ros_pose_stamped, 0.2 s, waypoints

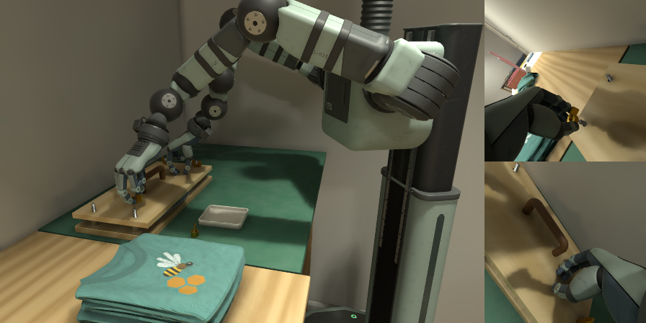R 504 -131 59, 0 0 -100, 96 -27 0, 12, tips 12 27 104, 20 52 105, 5 52 105, -8 34 56. L 589 108 91, 3 0 -100, -60 -80 -2, 8, tips 11 -28 105, 20 -48 106, 5 -48 105, -9 -37 47. Base. Camera 450 785 378, -12 -94 -31, -99 13 -1
right_pose: {position: {x: 0.5038, y: -0.1310, z: 0.0588}, orientation: {x: 0.796, y: 0.606, z: -0.002, w: 0.001}}
right_gripper: {position: 0.0122}
right_thumb: {thumb_x: 0.0115, thumb_y: 0.0273, thumb_z: 0.1043}
right_index: {index_x: 0.0201, index_y: 0.0521, index_z: 0.1051}
right_middle: {middle_x: 0.0052, middle_y: 0.0521, middle_z: 0.1051}
right_ring: {ring_x: -0.0082, ring_y: 0.0336, ring_z: 0.0556}
left_pose: {position: {x: 0.5891, y: 0.1076, z: 0.0908}, orientation: {x: -0.948, y: 0.317, z: -0.015, w: 0.006}}
left_gripper: {position: 0.0079}
left_thumb: {thumb_x: 0.0114, thumb_y: -0.0275, thumb_z: 0.1048}
left_index: {index_x: 0.0201, index_y: -0.0482, index_z: 0.1060}
left_middle: {middle_x: 0.0045, middle_y: -0.0478, middle_z: 0.1050}
left_ring: {ring_x: -0.0085, ring_y: -0.0366, ring_z: 0.0469}
base: {forward: 0.0000, left: 0.0000, turn_left: 0.000}

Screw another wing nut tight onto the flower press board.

right_pose: {position: {x: 0.5025, y: -0.1319, z: 0.0492}, orientation: {x: 0.795, y: 0.606, z: -0.005, w: 0.002}}
right_gripper: {position: 0.0161}
right_thumb: {thumb_x: 0.0148, thumb_y: 0.0242, thumb_z: 0.1053}
right_index: {index_x: 0.0206, index_y: 0.0545, index_z: 0.1061}
right_middle: {middle_x: 0.0052, middle_y: 0.0518, middle_z: 0.1051}
right_ring: {ring_x: -0.0081, ring_y: 0.0336, ring_z: 0.0561}
left_pose: {position: {x: 0.5902, y: 0.1070, z: 0.0852}, orientation: {x: -0.948, y: 0.317, z: -0.014, w: 0.005}}
left_gripper: {position: 0.0000}
left_thumb: {thumb_x: 0.0143, thumb_y: -0.0436, thumb_z: 0.0994}
left_index: {index_x: 0.0179, index_y: -0.0384, index_z: 0.1028}
left_middle: {middle_x: 0.0045, middle_y: -0.0415, middle_z: 0.1019}
left_ring: {ring_x: -0.0085, ring_y: -0.0367, ring_z: 0.0469}
